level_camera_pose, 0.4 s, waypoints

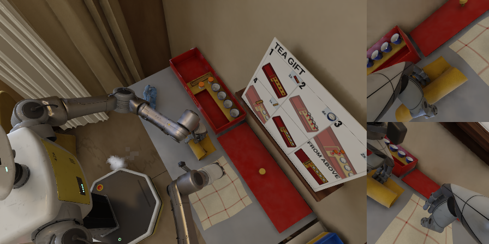R 61 1061 194, 0 100 0, 87 0 49, 20, tips 16 33 134, 25 69 136, 6 69 135, -12 69 131. L -16 1130 381, -39 90 -22, -79 -44 -43, 63, tips 12 -11 134, 25 -91 136, 7 -90 135, -11 -91 131. Base. Camera 1169, -6 92 39, 100 6 0
R515765299500600500587500549020t500500500i500500500m500500500r500500500 L496783345461590478421456457063t500500500i500500500m500500500r500500500 B500500500

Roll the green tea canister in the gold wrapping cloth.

Rt500499500m500500501r500499500 L495784345471594484418467454063
